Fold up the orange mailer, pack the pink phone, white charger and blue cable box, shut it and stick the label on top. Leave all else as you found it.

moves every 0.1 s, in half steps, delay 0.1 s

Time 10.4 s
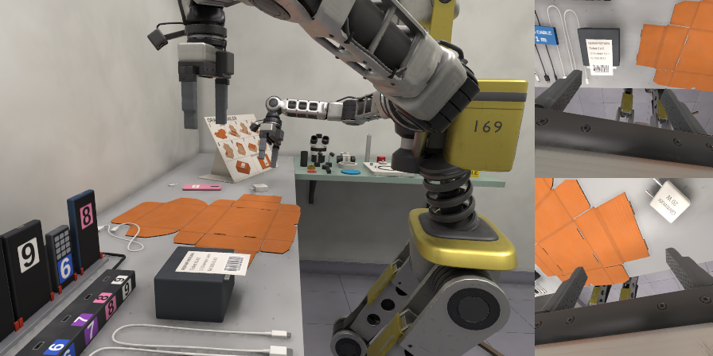C513 R497560550493592462534538586110e572512556 L476513403500600500527500596110e507469339

R419514431517486496500e413494466
R426506438521486496500e419482465
R434498444522488498500e428480464
R441490453522488500500e436478463
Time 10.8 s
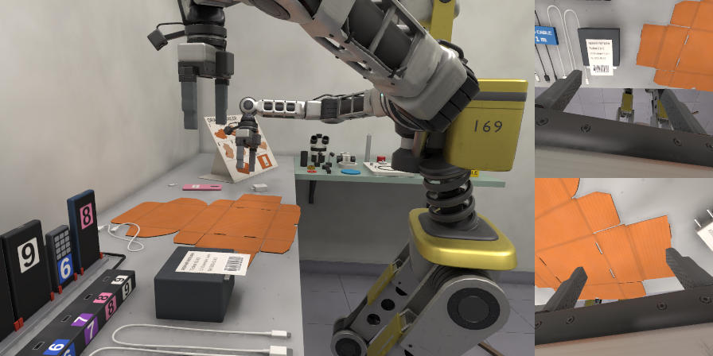C513 R481562536499597476525524594110e553509548 L476513403500600500527500596110e507469339

R450488460520490500500e447472466
R457486467518492502500e453474469
R465486474518494502500e465480472
R472486481514494502500e471484475
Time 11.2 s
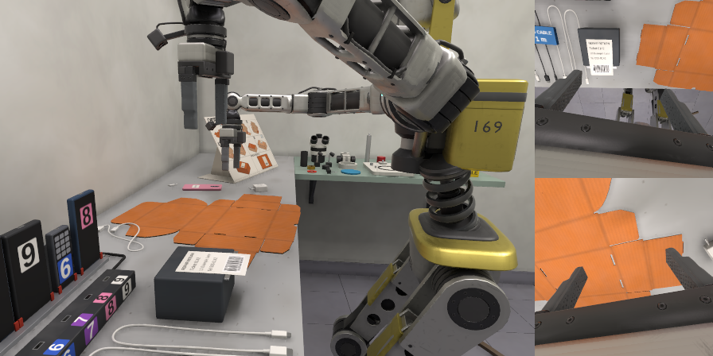C513 R471559529500600490519510598110e543504541 L476513403500600500527500596110e507469339

R481490488510496501500e484486484
R489494493506498503500
R494498495
hold
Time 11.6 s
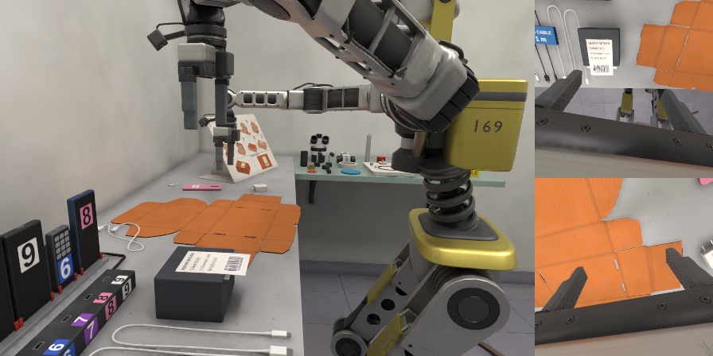C513 R468557527499600495517505599110e540502539 L476513403500600500527500596110e507469339

R500500500500500500500
hold
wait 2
R500514500500500500480 L489534525500498500480
R500528500 L478570552502496500500
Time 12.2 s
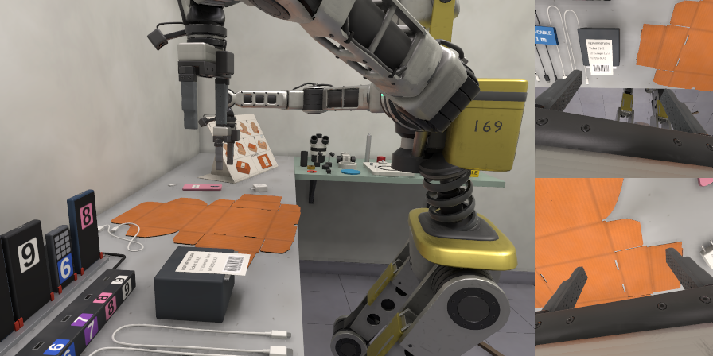C513 R468558526499600495517505599092e540502538 L476516405500600500526500597110e506470340

R500534502 L473582561502496500500
R500534500 L473580559502496500500
R500532500 L475580560502496500500e466522555
R500532500 L475580560502496500500e470522555
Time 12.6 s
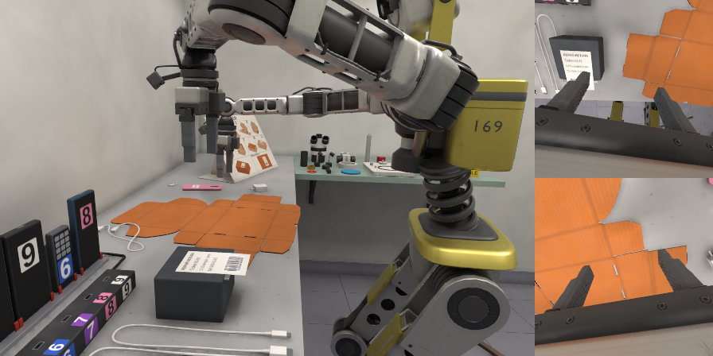C513 R468566527499600495517505599090e540506538 L470534419500600501523499597090e498475352

R502532500 L475580560502496500500e472528557
R502532500 L473580559504496500500
R500534500 L473578559504496500500
R498532500 L475580560502494500500
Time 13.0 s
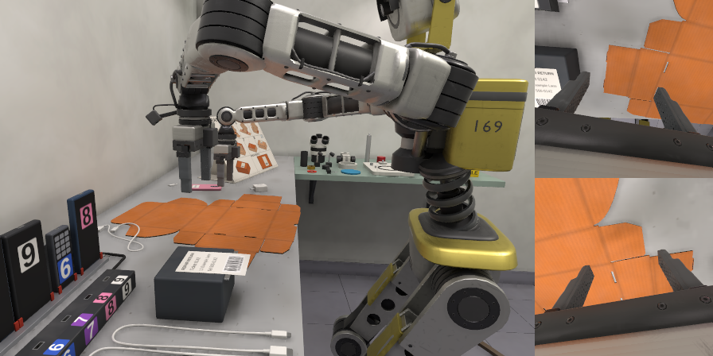C513 R468573527499600495516505599090e540509537 L464552432501600503520497598090e492483365

R500532500 L473580559
R502532500 L473580559502496500500
R500532500 L473580559e496548570
R500532500 L476580556502498500500e500550572
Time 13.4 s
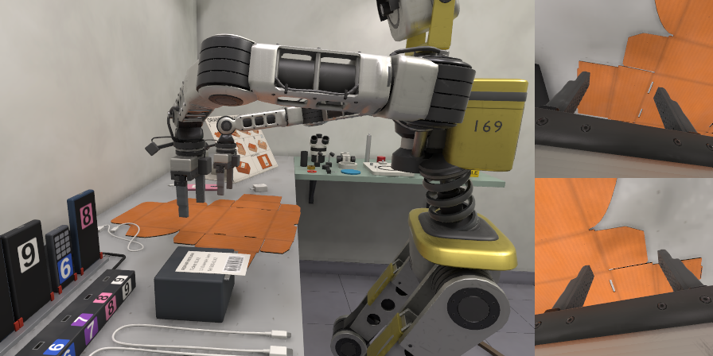C513 R468580527499600495517505599090e539513536 L459570445501600504517496598090e489494381

R500532500 L481586544e505560565
R500532500 L487588529e511558547
R500530498 L493564513
R500524498 L498536504
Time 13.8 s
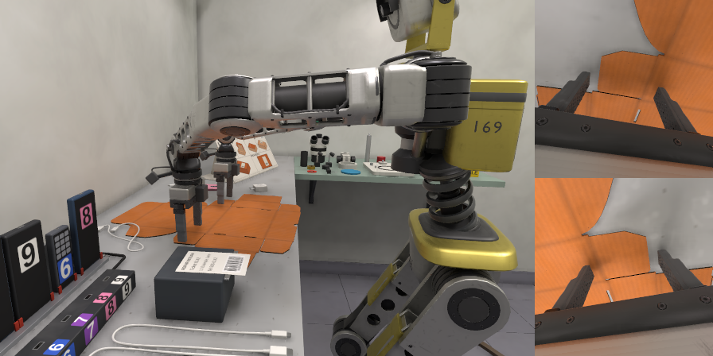C513 R468587527499600495517505599090e539516534 L456587452501600504516496599090e491506393

R500514498
R500508500 L500508500
hold
hold
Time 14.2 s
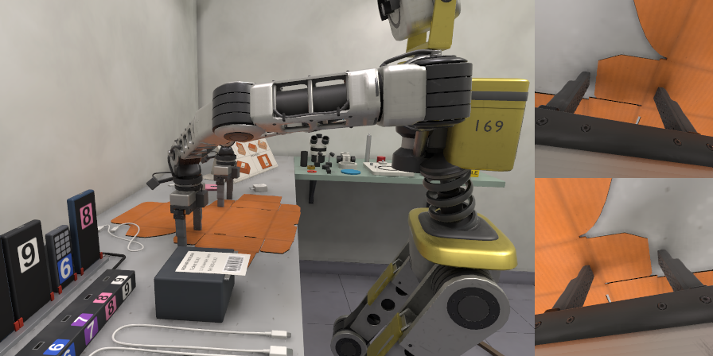C513 R468588526499600496517504599090e538516533 L456588452501600503516497599090e491507394

R495504487 L501504510
R492500479500500500500 L500500520502500500500
R492496479504500498500 L500498518496500502500
R497492492512500497500 L499494508488500501500
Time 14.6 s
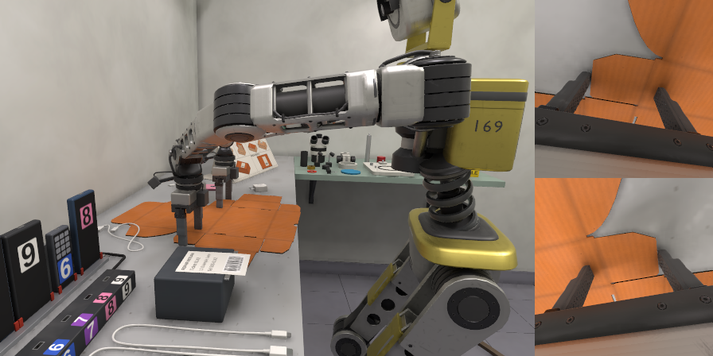C513 R467588524500600499517501599091e537516532 L456588454500600501516499599090e492507397

R499490492518500498500 L499492506482500502500
R497488492521498496500 L501488506479500504500
R497480488514498498500 L503480510483500504500
R496468481e492478499 L504470517
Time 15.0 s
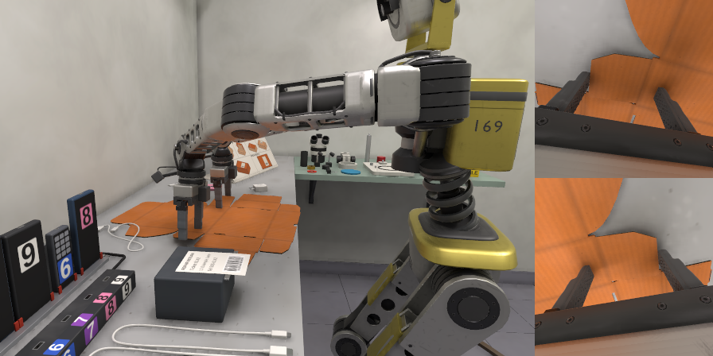C513 R467585524502599513516486598091e535514530 L456585455498599487516513598091e494506405

R495456471492500501500 L505456527508500499500
R496454467482500502500 L507452531519500496500
R498468486 L504466515
R503490510492500501500 L499490490506500499500
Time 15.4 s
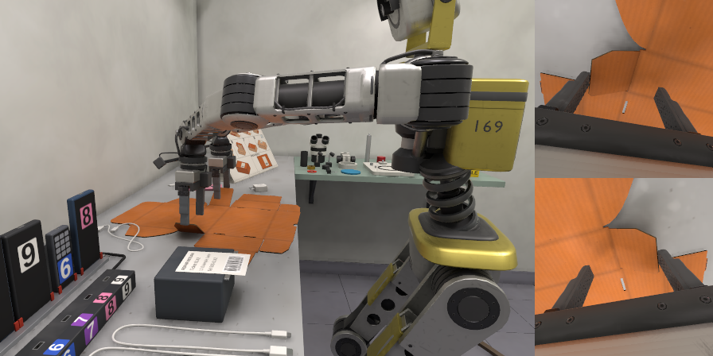C513 R467577520502600507516493598090e535510532 L456577459499600493516507598090e493502403

R505532529494500501500 L493532471506500499500e492504467
R505568529 L493564469
R501554510 L499552490
R497514488498500502500 L503516512502500500500
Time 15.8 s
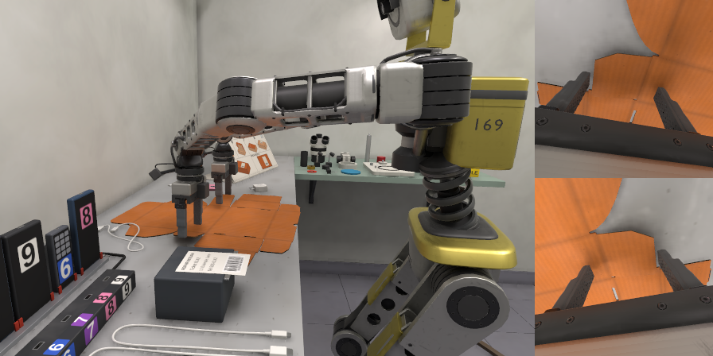C513 R467586524501600504516496599090e536514531 L455586454500600496516504599090e492506399

R497478475496500502500 L505478525504500500500
R496458467492500501500 L507458531508500499500
R491452455488500503500 L509452545514502498500
R490456447484498502481 L510456553516502498481
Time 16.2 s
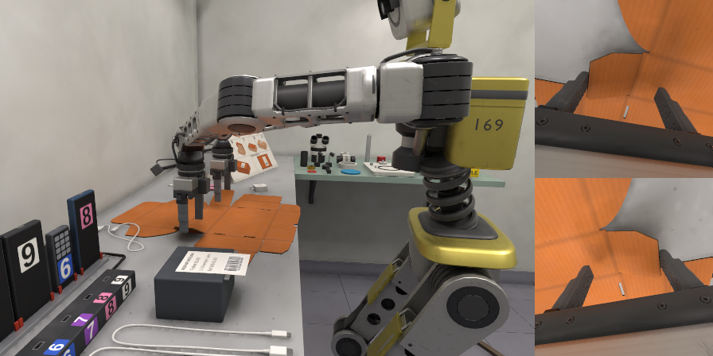C513 R467578519500600500517500598091e536511532 L456579459500600500516500599091e492503400

R490468443475498503500 L512466558523500496500
R491476453471500505462 L509474549529500495471
R494488461467500504500 L508486539533500494500
R496498467465500506480 L505500531535500494480
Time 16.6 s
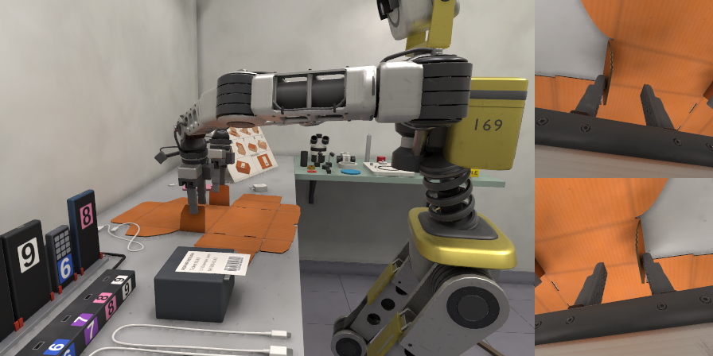C513 R465573509497598480516520597050e537512533 L458573470503598520516480597050e492503398

R497512475467500506500 L505516525535500494500e494524461
R496524481469500505494e510526501 L504524521533500496494
R498532484471500505500e506526499 L502530516529500495500
R498530486477500504500 L500530514523500496500
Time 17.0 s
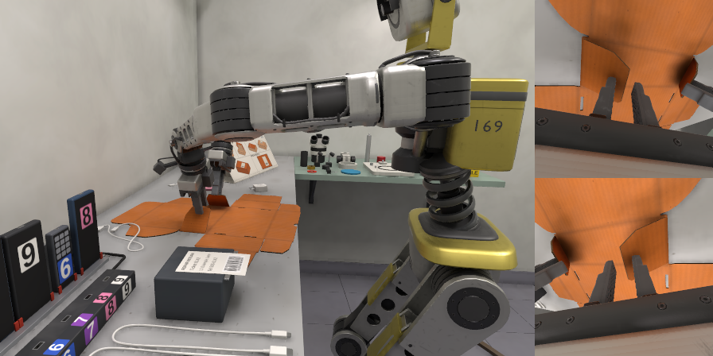C513 R464577504493590458515543589024e539518533 L459577474507590543515457589024e491510391

R497528488486500502500 L501528512514500498500
R497526488492500501500 L503526510508500499500
R499524492 L503524508
R498520496 L501520506
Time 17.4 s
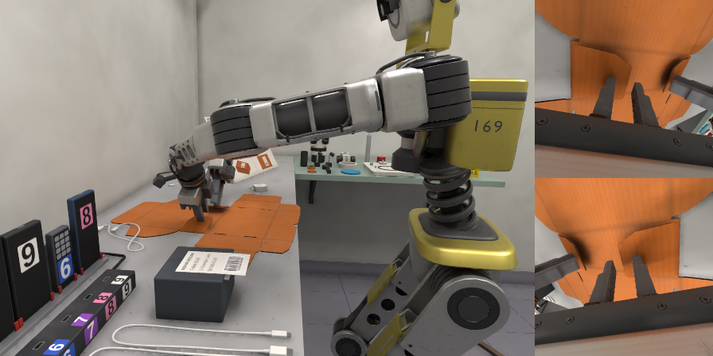C513 R463583502492587451514550586025e539522531 L459583477508587549514450585024e492515391

R500510498 L500510504
R500502502502500500500 L500504498498500500500
R503476525514500498500 L497476475486500502500
R508446553529500495500 L492446447471500505500
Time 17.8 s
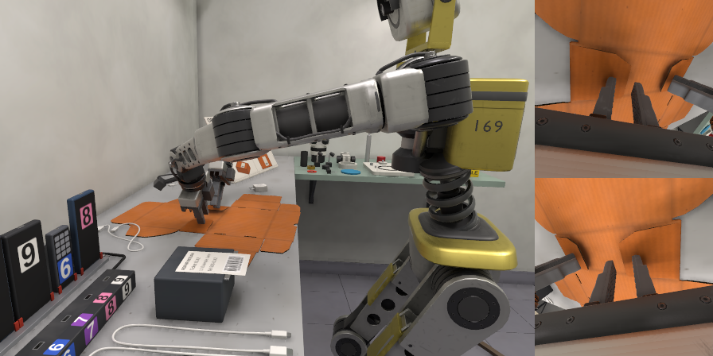C513 R464582504493589455515546588024e539520532 L459582475507589545515454588024e491513390

R512430572531500495500 L486430428467500504500e487424472
R514436576529500495500 L488438426470500503500e491434475
R508450551527500495500 L492450449472500503500e496446496
R507460527527500495540 L497460472473500505540
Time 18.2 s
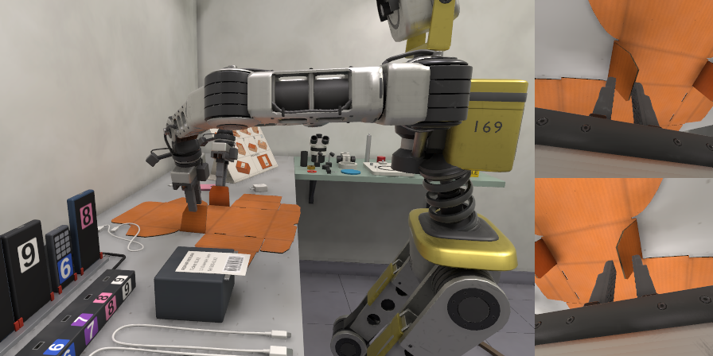C513 R466568518496597476516524596024e540510537 L457568461504597524516476596024e489499386

R518476542521500496540 L501476454481500504540
R533494570512500497540e529482531 L508492424488500501540
R549510570508500499526 L523510416490500501526
R562520557506500499500 L542522426492500501500
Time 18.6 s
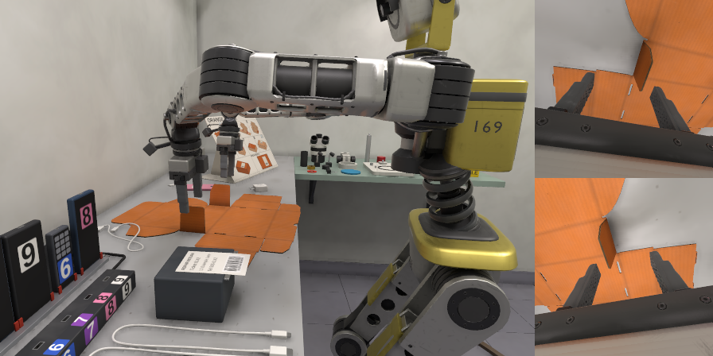C513 R473566530498599488516513598091e546507543 L459566447502599513516487598090e489494377

R575532546508500497500 L556532434492500501500
R578536537508500499500 L561534440492500501500e505496450
R579540531508500499500 L564538445492500501500e507496458
R575542528506500499500 L562542448492500499500e508500463
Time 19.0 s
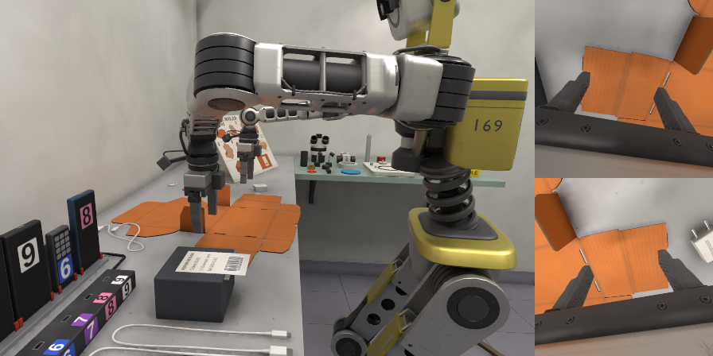C513 R490574539498600494516506598091e561508553 L472574433500600507516493598090e490493365

R556558522504500498500 L547558459
R534568516 L531568475498500500500
R517554506e506510499 L515556490
R506534501 L504532498
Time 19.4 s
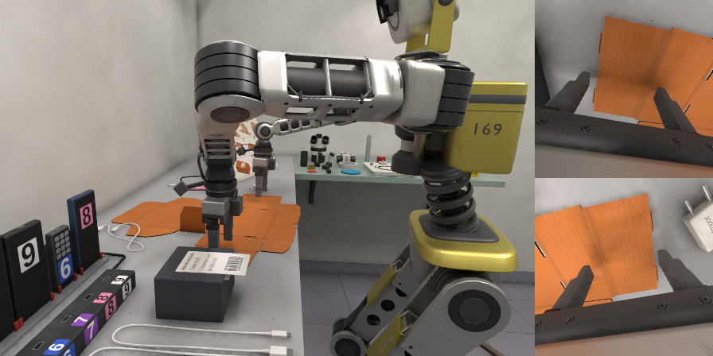C513 R499586542499600496517504599091e568512555 L480586427501600505516495599090e491497362

R500516498 L500514500
L500506500
hold
hold
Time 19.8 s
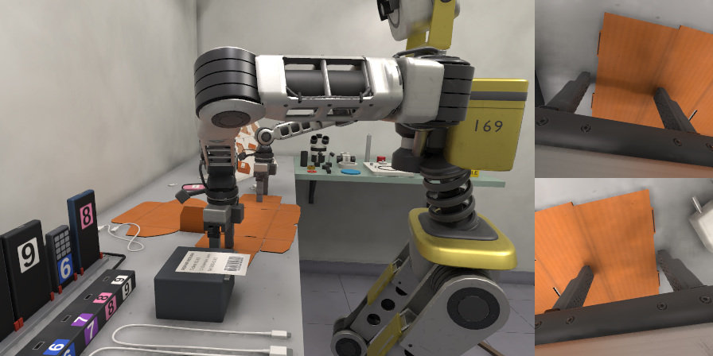C513 R499588542499600496516504599090e568512555 L480588427500600504516496599090e491498363

R499500494 L501502510
R497498490 L502500518500500500500
R497496492506500499500 L502498520496500502500
R498494496514500498500 L501494510488500503500
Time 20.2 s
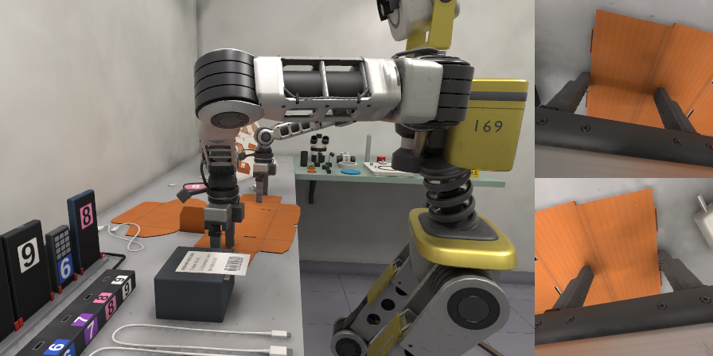C513 R499588541500600498517502599091e567512555 L480588429500600501516499599090e490498366

R499492492521500496500 L501490508482500502500
R497488492523500496500 L501488508479500504500
R495478487514500498500 L503478512486500502500
R496468481 L502468518
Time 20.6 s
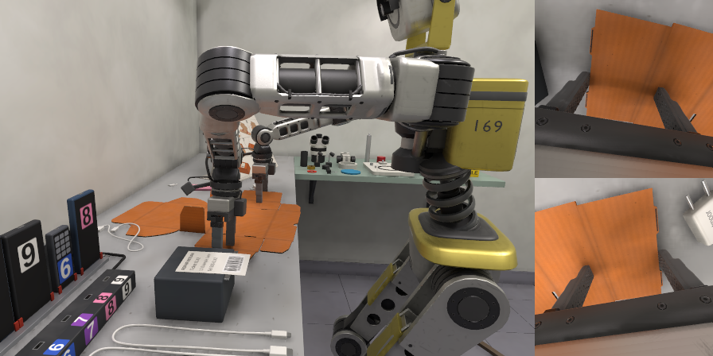C513 R499585541503599514517486598091e564511554 L480585430498599487516513598091e489496374

R495458471492498501500 L503456526508502499500
R494454465479498504500 L506450533518502498500
R492456463475498505500 L506454537525500497500
R492464463475498503500 L506464537525500495500
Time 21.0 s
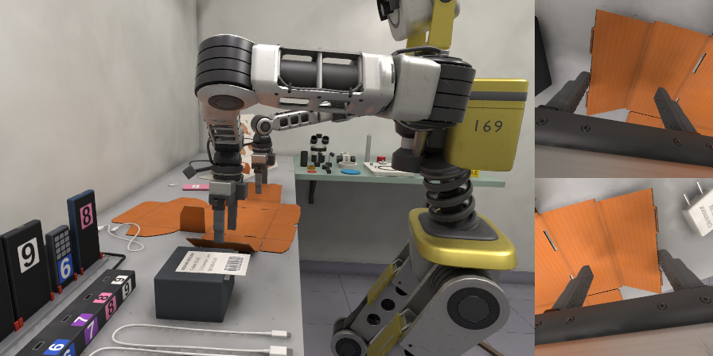C513 R498575536501600504517496598091e565508555 L481575435499600496516504599091e489492371

R493478469482498502500 L505478531519500496500
R496492481488500503500 L504490521512500497500e501496494
R501512508 L499512494e502504482
R504532537 L494532465e506510462
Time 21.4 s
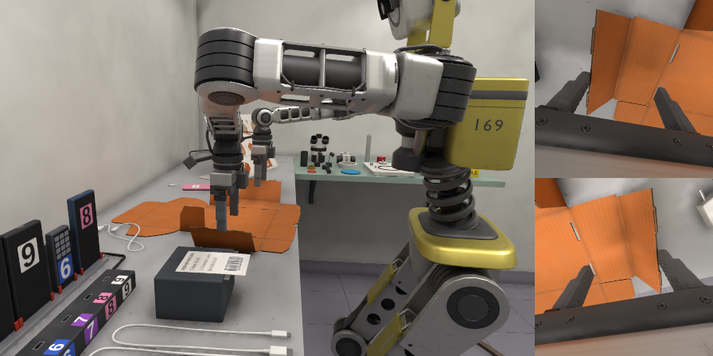C513 R498573534499600496517504598091e567507555 L481573437500600503516497599090e490492368

R507536547e515506506 L493536453
R514526542 L501524456
R548508519 L540508466
R588500489 L584500483
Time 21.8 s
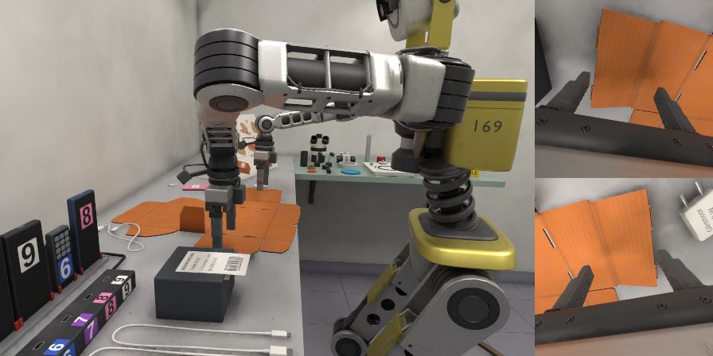C513 R503578541499600495517505598091e573508557 L484578427501600505516495599090e492493360

R600494471 L603492497
R589496457 L601494511
R554500429500500498500 L575500546
R520508410 L548508578e484510595
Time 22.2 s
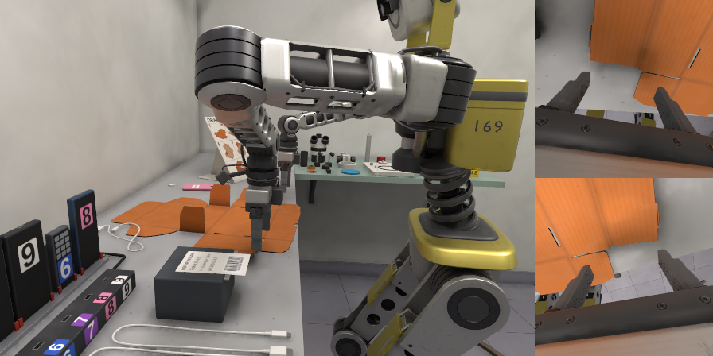C513 R521577531499600495517505598091e586506560 L504577431500600505516495599090e491493364

R501534418 L528534577498500500500
R497554439500500500500 L516554560
R498548466 L506550533
R499532488 L503532510
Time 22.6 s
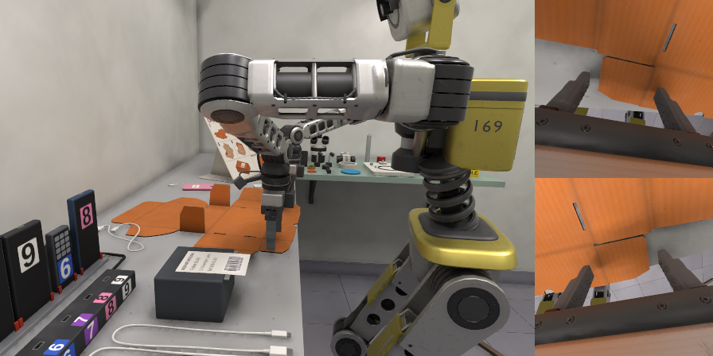C513 R521586517499600496517504598091e579511558 L509586445501600504516496599090e489500380

R500516498 L502514500
L498504500
hold
hold
R499500494 L499502508
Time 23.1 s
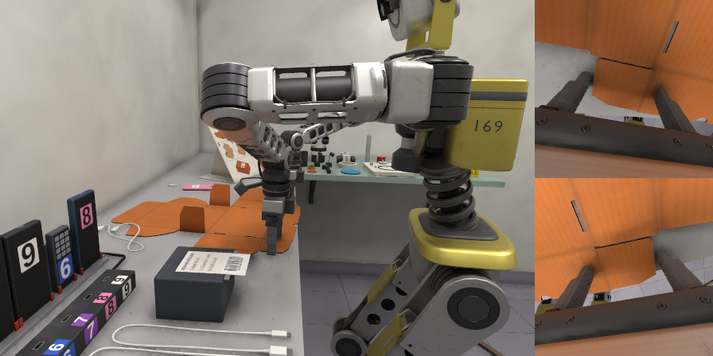C513 R521588517499600496517504598090e579512558 L509588445501600504516496599090e489501381

R497500488500500500500 L500500514500502500500
R497498490506500499500e484496498 L498498514496502502500
R499494494512500497500 L499494506488500503500
R499490494519500496500 L499492506482500502500
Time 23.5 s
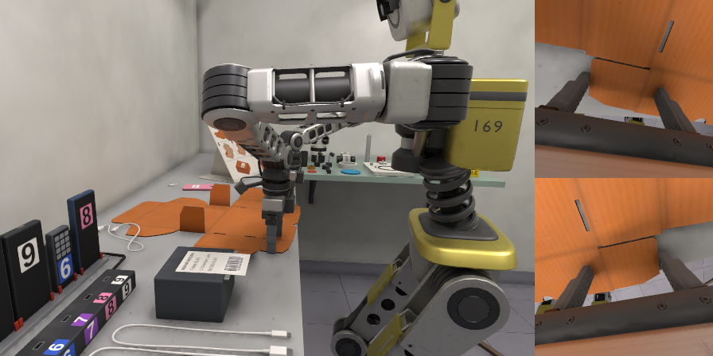C513 R521588516500600500517500599091e575512557 L509588446500600500517500599090e489501385

R499488492523500496500 L501488508479500504500
R497478488516500498500 L501480512485500504500
R496468483 L502470516
R495460473492500501500e494496497 L505458527508502499500e500474502
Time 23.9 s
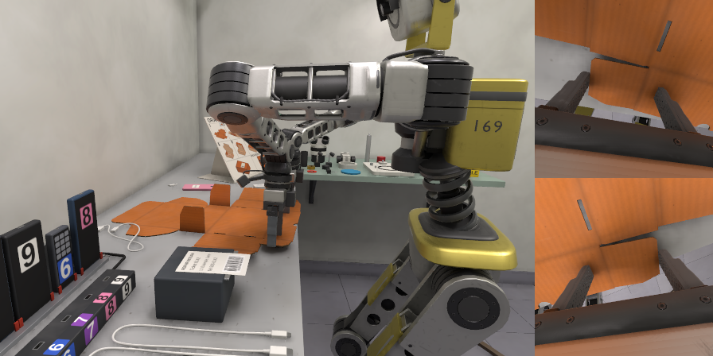C513 R521584515503599514517486597091e569512555 L509584447497599486516514598091e490498393

R495456469481498504500e509484507 L505454531519502496500e495474487
R499468488484498502500 L502466514
R503490510492500501500 L497488490508500499500
R503534528496500502500 L495532471504500498500
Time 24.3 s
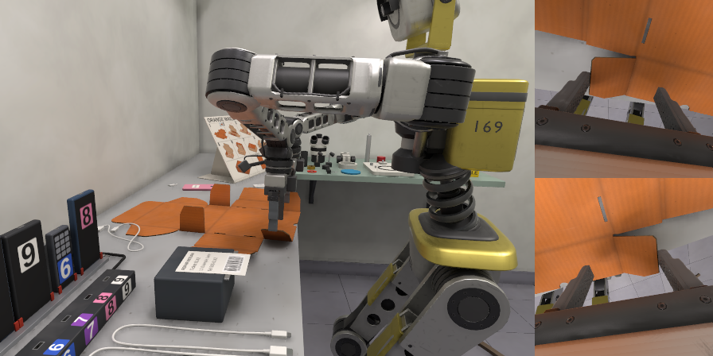C513 R520576512502600506517494598091e572509557 L509576450499600494517506598090e490494389

R505568531496500502500 L495568469504500498500
R503552510 L499554490
R497514488498500500500 L500514514502500500500
R497480475496500502500 L503478525506500501500
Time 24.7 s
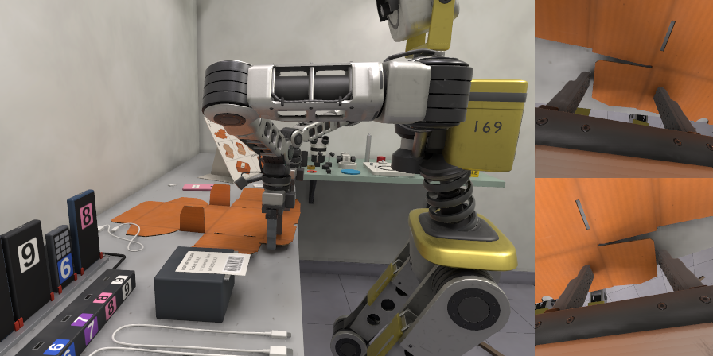C513 R521586515501600504517496598091e574512557 L509586446500600496517504598090e489500387

R495458469492500503500 L505458531510500499500
R493452455486498502500e498494502 L507450545514500498500e501474508
R492458447482498502480e488488499 L510454555518500498481
R490468445477498504500 L510466557525500497500
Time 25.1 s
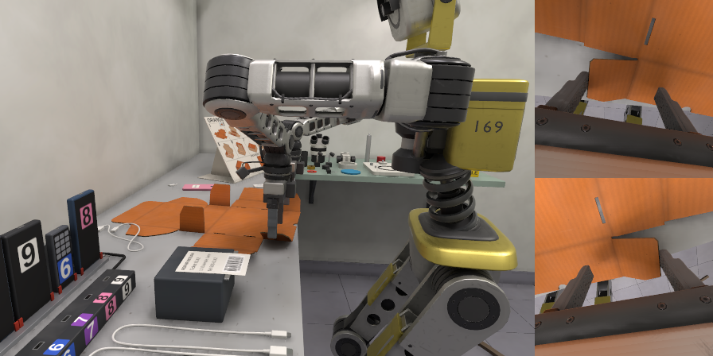C513 R520577509500600498517502598091e573510557 L510577452500600502517498599088e489495388

R491474451471500505468 L507474547527500495477
R494486459467500504500 L506486539533500494500
R496500467465500506480 L506500533535500494480
R495514475465500506500 L505514525535500494500
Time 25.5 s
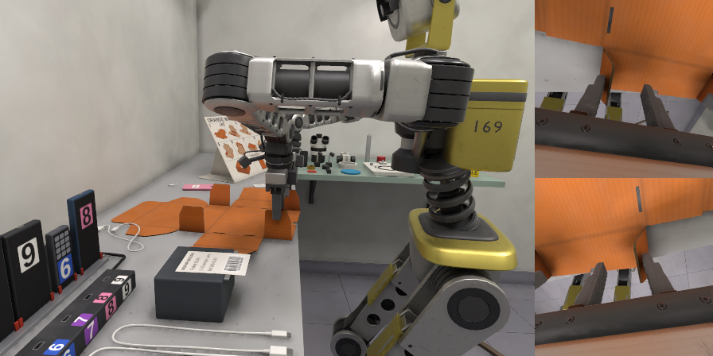C513 R518573500497597477517523596035e576510558 L511573462504597523516477596036e489498383

R496524481467500506494 L504524521533500496493
R498530486473500505500 L502530516529500495500
R498530486477500504500 L502530514523500496500
R497528488486500502500 L503528512514500498500
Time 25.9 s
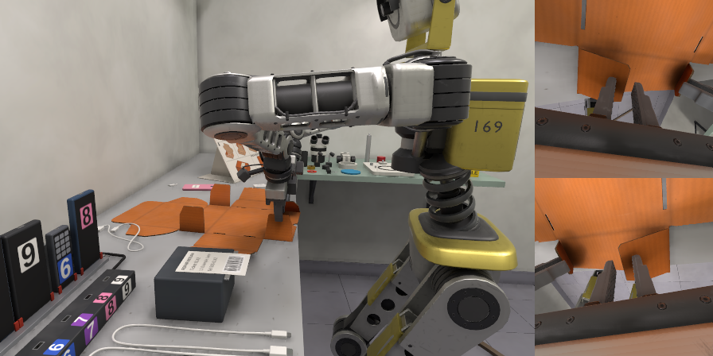C513 R517578495492589456515545588024e580513558 L512578466508589545515455588023e490508375

R499526490492500501500 L503526510508500499500
R499524492 L501524506
R501520494 L500520504e501506510
R500510498 L500512502
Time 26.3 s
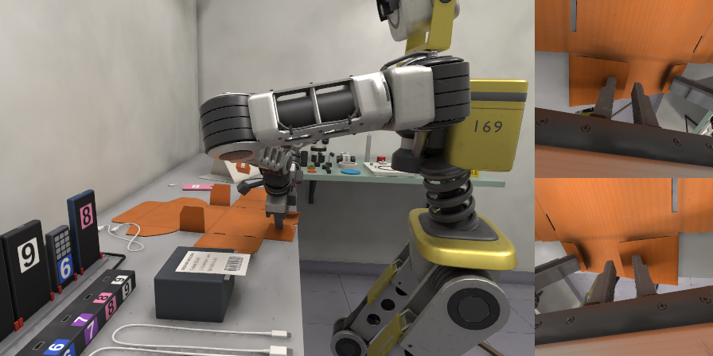C513 R517584493492587451515550585024e580515557 L513583468508586550515450585023e490511376

R502502502502500500500 L498504498496500500500
R505476525514500498500 L495476475484500502500
R510444553529500493500 L490446447471500505500
R510430570533500494500 L488432428469500507500
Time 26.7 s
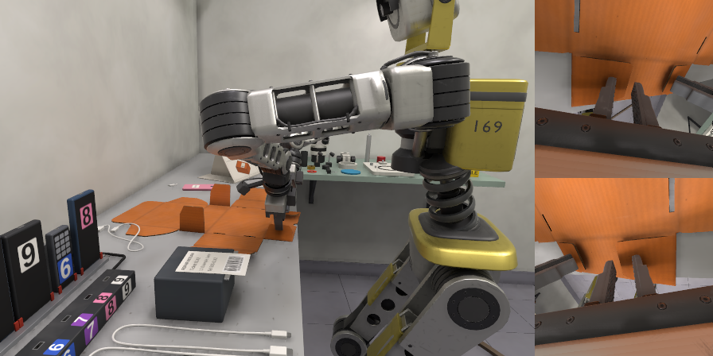C513 R518580497493590458515543589024e581512558 L512580465507590542515457589023e489504375

R512438572529500495500 L488436426471500505500
R508448551527500495500 L492448449472500503500e500436496
R504460521526496497500 L496460477473500505503e501448530
R493474493520476502500 L499478494481500510500
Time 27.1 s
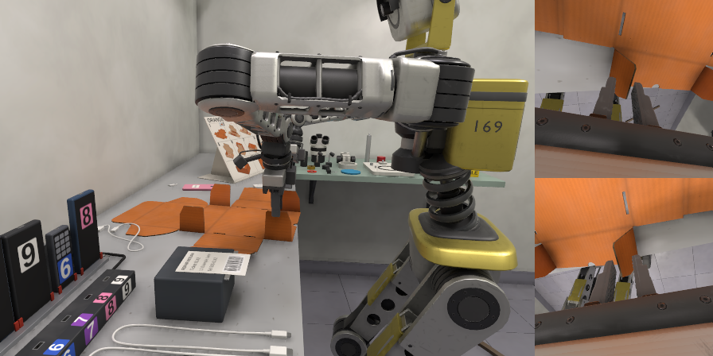C513 R520567510496598479516522596024e582506559 L510567452504597522516478596025e489491375

R487486474511454505500 L500494500491500511500
R484492466507444507500 L500502500494498513500
R484496466507442507500e455498489 L500504500496498514500
R484498466508442505500 L500504502496500514500
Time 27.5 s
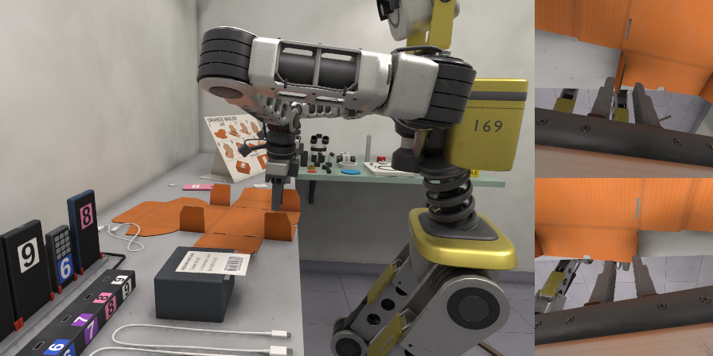C513 R517564504498599487482513597024e572507557 L510566452494599515517487598026e489488380

R484498464508442505500 L500504502496500514500
R484498464508442505500 L500502500496498514500
R484496466508442505500 L502502500496498514500
R484496466508442505500 L500504500494498513500
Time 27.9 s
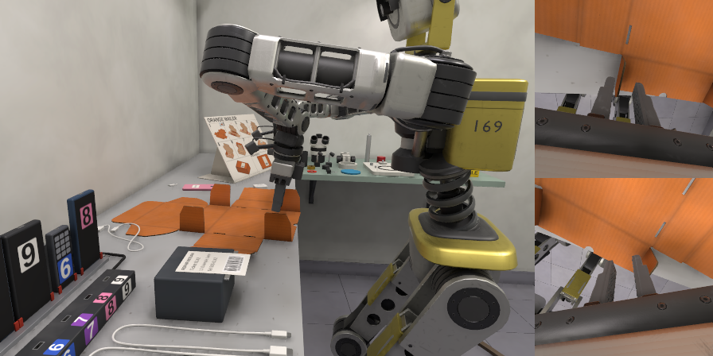C513 R513563497499600492441506580024e562507553 L510567452484598512518491598026e490487385

R484498466508442503500 L500504502494498513500
R484498464506442501500 L500502502496500514500
R484496464506442501500e455492473 L502502500496500514500
R484496464506442501500 L500502500496498514500
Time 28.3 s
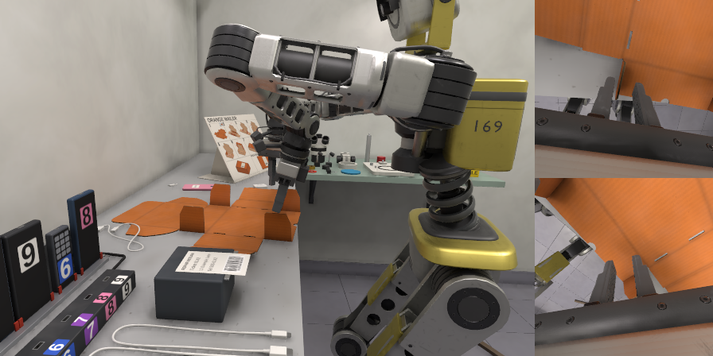C513 R510563489500600497411501546024e552507548 L510567452474596509518496598026e491486391

R485496468506448501500 L500502502496498514500
R490498481504468500500 L500502500497500508500
L500500500
hold
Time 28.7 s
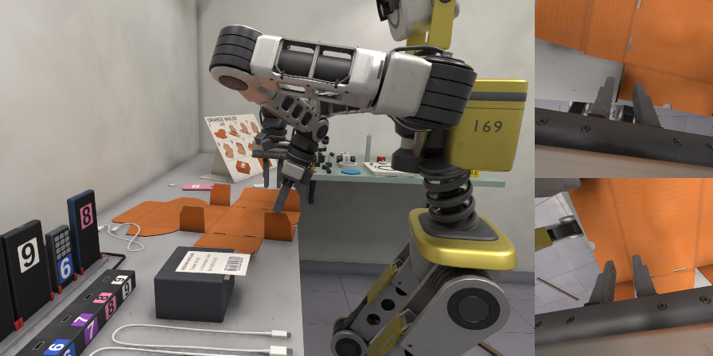C513 R507562483500600500401500517024e546506544 L510568452466594506517500599026e492486395

hold
L498534502503500525500
L498564502507500549500e522536591
L500564504510500557500e531564600
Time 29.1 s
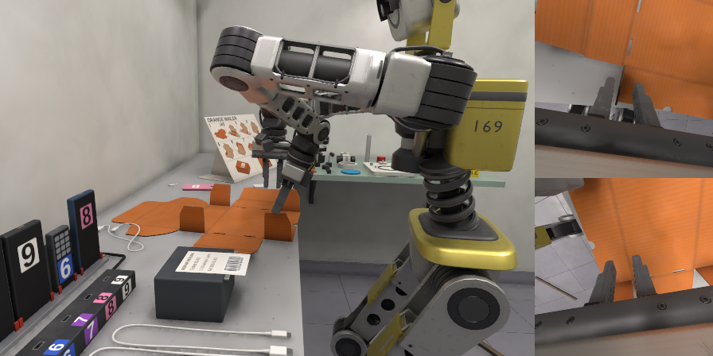C513 R507562483500600500402500517024e546506544 L509573453455589507517501599026e494490405

Re500502500 L500548504510500551495e530582574
L502526500507502531500e518560536
L502508500503500510495
L500502500500500502500
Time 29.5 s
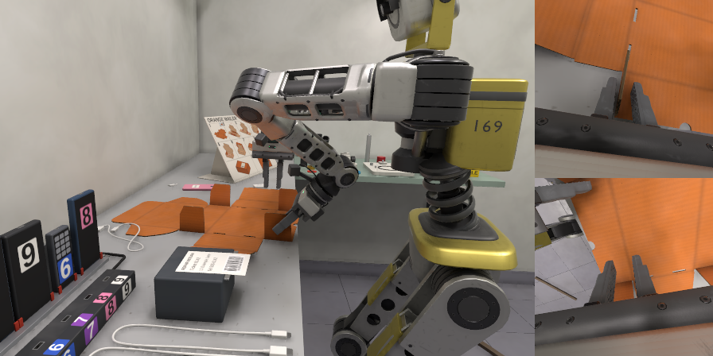C513 R507562484500600500402500517024e546506544 L509581453430571513517500598016e498501414

L500500498500500500495
hold
L500500500500500500497
hold
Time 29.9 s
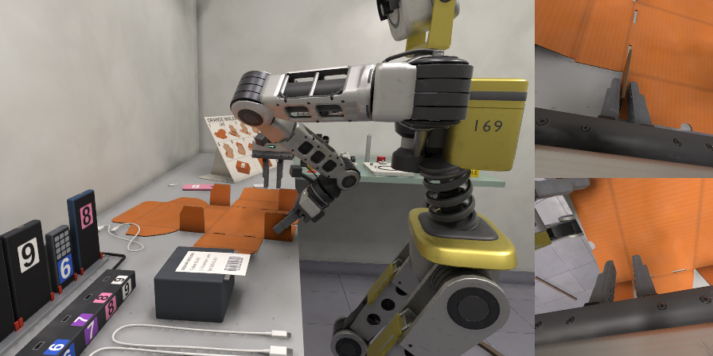C513 R507562484500600500402500517024e546506544 L510581453430570513517500599007e498501414

L500500500498500500497
hold
L500500500498500496500
L494496499496500477500e477500451
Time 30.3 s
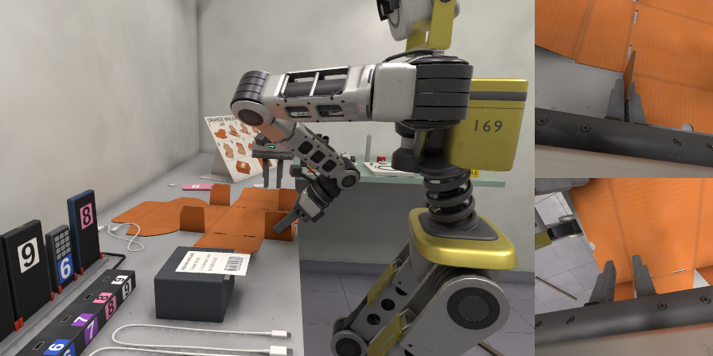C513 R507562484500600500402500518024e546506544 L509581453430571512517500598002e498501414

L490490501492500459497
L486490500491500451500
L484492502492500449500
L483492504492498449504
